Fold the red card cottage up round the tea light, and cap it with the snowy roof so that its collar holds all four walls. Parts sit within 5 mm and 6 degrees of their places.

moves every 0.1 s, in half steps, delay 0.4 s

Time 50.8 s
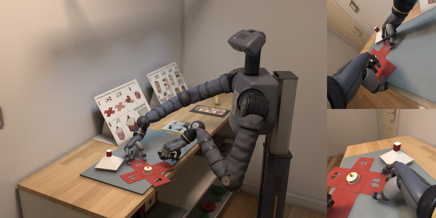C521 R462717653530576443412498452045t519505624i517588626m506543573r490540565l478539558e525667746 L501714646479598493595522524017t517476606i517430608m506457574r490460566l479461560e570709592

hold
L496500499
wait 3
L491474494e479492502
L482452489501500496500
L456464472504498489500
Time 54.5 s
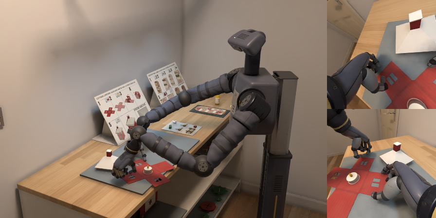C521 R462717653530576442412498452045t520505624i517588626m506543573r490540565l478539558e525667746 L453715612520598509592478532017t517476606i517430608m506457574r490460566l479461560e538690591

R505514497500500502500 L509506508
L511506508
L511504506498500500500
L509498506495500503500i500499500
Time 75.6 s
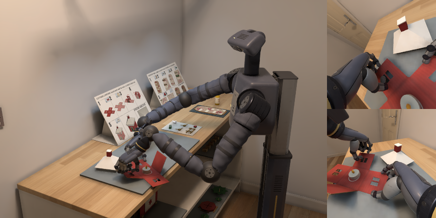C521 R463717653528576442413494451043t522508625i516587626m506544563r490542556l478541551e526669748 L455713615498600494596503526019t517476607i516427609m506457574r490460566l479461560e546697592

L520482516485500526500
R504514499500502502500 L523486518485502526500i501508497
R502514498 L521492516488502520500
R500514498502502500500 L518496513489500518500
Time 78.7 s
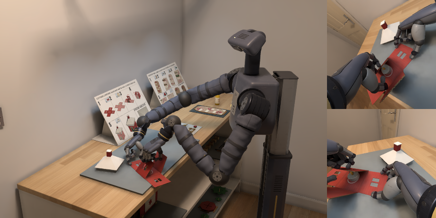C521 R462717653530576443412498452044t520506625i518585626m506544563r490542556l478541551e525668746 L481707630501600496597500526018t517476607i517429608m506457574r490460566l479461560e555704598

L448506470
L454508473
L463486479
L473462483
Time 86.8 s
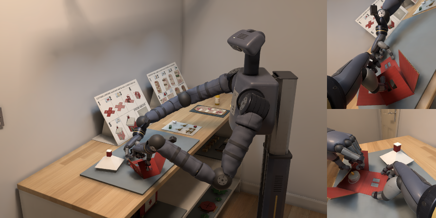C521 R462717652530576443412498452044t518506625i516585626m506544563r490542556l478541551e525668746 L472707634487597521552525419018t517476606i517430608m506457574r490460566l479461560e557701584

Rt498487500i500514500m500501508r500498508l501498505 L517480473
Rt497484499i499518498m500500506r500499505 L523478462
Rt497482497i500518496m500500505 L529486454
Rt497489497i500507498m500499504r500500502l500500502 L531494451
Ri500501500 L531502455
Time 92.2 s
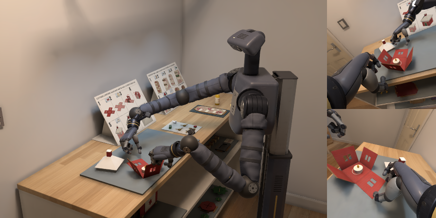C521 R459709656527589464439486422034t516510619i517573608m506544575r490540566l479539560e522663741 L492695605485593534593525473018t517476606i517430608m506457574r490460566l479461560e584705575

R498506498507478518500t500503499i500501500m500499500r500499500l500501500 L494528513512462490500
R498508500507476518500t501502498i500502500m500500501r500500501 L493528515512462488500e506514548
R500510498505476515500t501501499i499505501l500500501 L491530517512462488500e506506523
R498512498505478515500i500502501 L489532518512462490500e507502505
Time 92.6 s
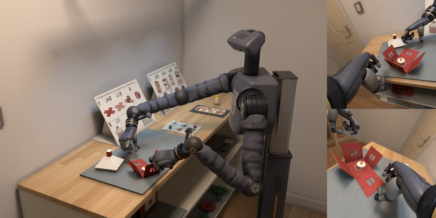C521 R458709656520594473460482410022t516520608i517569607m506544574r490540566l479539559e521662736 L492700605481590539598517509018t517476606i517430608m506457574r490460566l479461560e589711587

R498514498507476518500 L486538522510466492500e505500497
R500516498507476518500 L483542527507474493500e501498494
R498516500505478515500 L482544529505486495500e499498492
R498514500504482513500 L485538528
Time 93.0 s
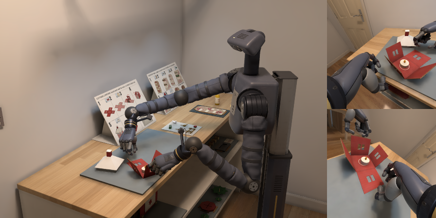C521 R458710656513597479476483404019t517523606i517569607m506544574r490540566l479539560e520661733 L491705608477588542593508535018t517476606i517430608m506457574r490460566l479461560e590712593

R500506500503490509500 L491522517
hold
hold
hold
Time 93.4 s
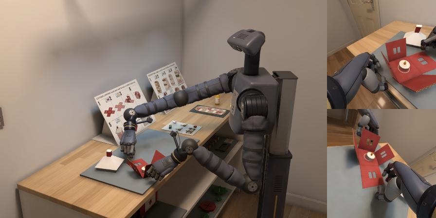C521 R457714656502599486498486401019t517524606i517570608m506544574r490540566l478539560e519661728 L487716614474587542584500553018t517476606i517430608m506457574r490460566l479461560e590712593

hold
hold
R500514498 L494506509
R501528496 L487512518
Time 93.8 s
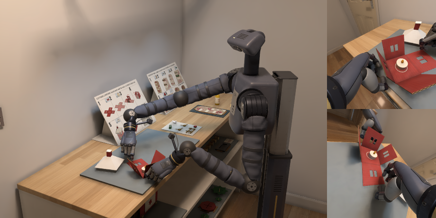C521 R457715656500599486501486401019t517524606i517570608m506544574r490540566l478539560e519661728 L486717616474587542585500553018t517476606i517430608m506457574r490460566l479461560e590712594

R503530496 L484514521e490502508
R500522498 L487512518e491498494
R505512495 L494506511e494498491
R508504491t500500501 L499502504e499500496
R508504489 Le500500498
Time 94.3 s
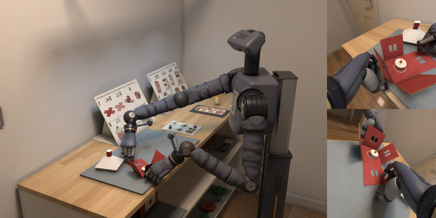C521 R457719655500599486501486401019t517524606i517570608m506544574r490540566l478539560e520663726 L484719618474587542585500553018t517476606i517430608m506457574r490460566l479461560e589713595

R508504489
R506504491
R503504494
R503496494502500500500t501499502
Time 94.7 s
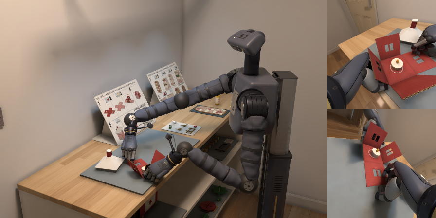C521 R458720654500599487501487401018t516524606i517570608m506544574r490540566l478539560e520663725 L483720620474587542585500553018t517476606i517430608m506457574r490460566l479461560e588712594

R505488495506500503500e494486511 Lt500501501
R503480494507500505500
R503474496509500506500t500500499
R505472493511500508500
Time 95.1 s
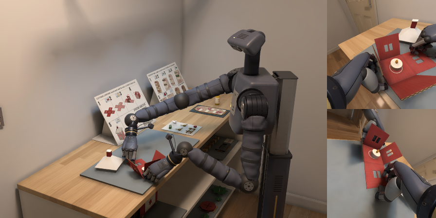C521 R458720653500599487501487401018t516524606i517570608m506544574r490540566l478539560e520663725 L483720620474587542585500553018t517476606i517430608m506457574r490460566l479461560e588712594

R508470489513500508500
R511468484515500509500
R514470478517500509500 Lt500499500
R517470473516500511500 Lt500499499
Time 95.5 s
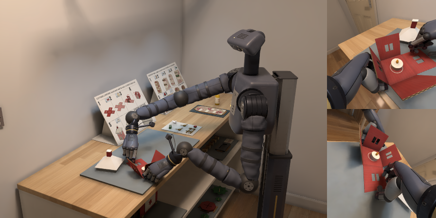C521 R459716652497600492501492400019t517523607i517570608m506544574r490540566l478539560e519660727 L483720620474587542585500553018t517477607i517430608m506457574r490460566l479461560e588712594

R520470469516500511500
R523472465
R525474462
R525480462496500497500
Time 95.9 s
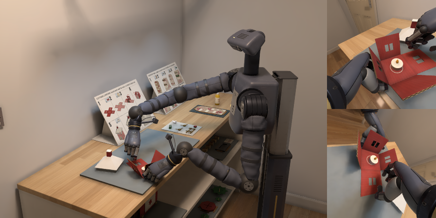C521 R461709648489599505501505400019t517523606i517570608m506544574r490540566l478539560e517652727 L483720620474587542585500553018t517477607i517430608m506457574r490460566l479461560e588712594

R523486463494500497500
R514492478496500497500e499496492
R505498493e498494498
hold
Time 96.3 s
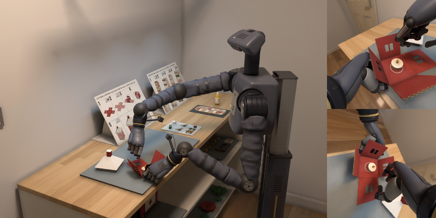C521 R466703640485598510501511401019t517523606i517570608m506544574r490540566l478539560e516649724 L483720620474587542585500553017t517476606i517430608m506457574r490460566l479461560e588712594

hold
R483510527494500499500
R466520553487498496500
R457526567485498495500
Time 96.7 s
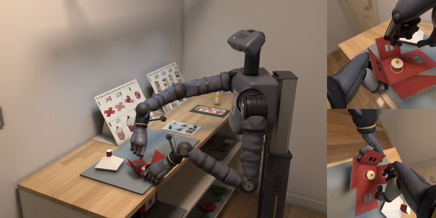C521 R469702636487599508501509400019t517523606i517570608m506544574r490540566l478539560e516648722 L483721620474587542585500553017t517476606i517430608m506457574r490460566l479461560e588713594

R455530569485500495500
R463538558487500496500
R474544542491500496500
R483548525
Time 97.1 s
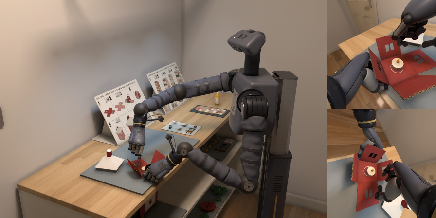C521 R464704644489599502502502400019t517523606i517570608m506544574r490540566l478539560e517653728 L483720620474587542585500553017t517476606i517430608m506457574r490460566l479461560e588713594

R492548511
R500538502
R502526498
R500512500
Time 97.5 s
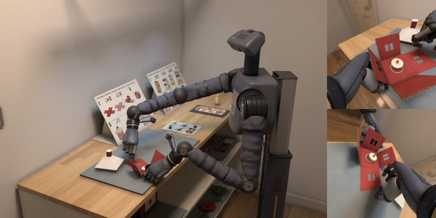C521 R457713655492599493502493400019t517523606i517570608m506544574r490540566l478539560e519660730 L483720620474587542585500553017t517476606i517430608m506457574r490460566l479461560e588713594

hold
hold
R500478500506500501500i499500500e491478504
R498458502510500500500e487462504
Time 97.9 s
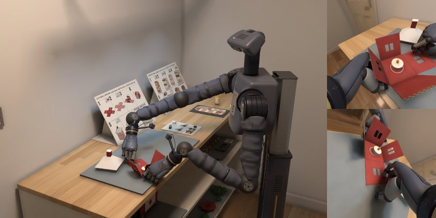C521 R457720655492599493502493400019t517523606i517570607m506544574r490540566l478539560e520663728 L483720620474587542585500553017t517476606i517430608m506457574r490460566l479461560e588713594

R498468502508500499500
R502490498
hold
hold
